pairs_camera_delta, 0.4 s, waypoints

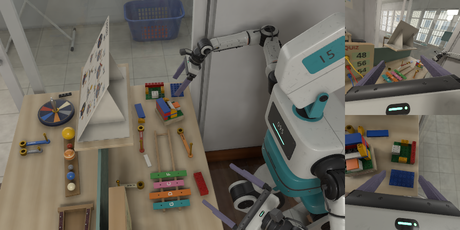R 21 -152 1698, -49 62 61, -7 -72 69, 118. L 147 216 1032, -71 -46 53, 63 -75 19, 128. Base. Camera 1165, 0 -69 -72

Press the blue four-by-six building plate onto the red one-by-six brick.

R: position x=-1 y=+17 z=+19 rotation rx=+0.0 ry=+0.0 rz=+0.1 | base forward=+0 left=+0 turn_left=+0.0
